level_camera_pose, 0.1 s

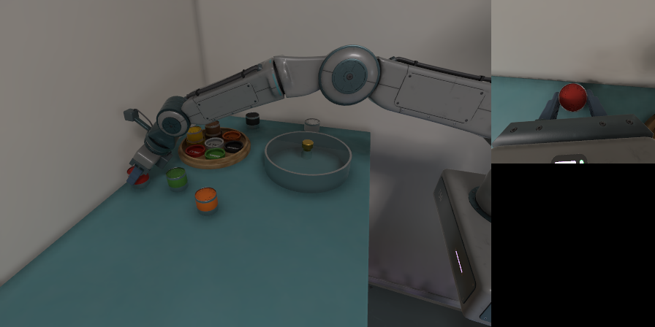R -305 399 575, -64 76 14, 21 -1 98, 49. Base. Camera 1294, -3 55 83, 100 5 0
R424600394436576514521499598049 B500500500

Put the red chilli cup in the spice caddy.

R424597394436576515521499598039
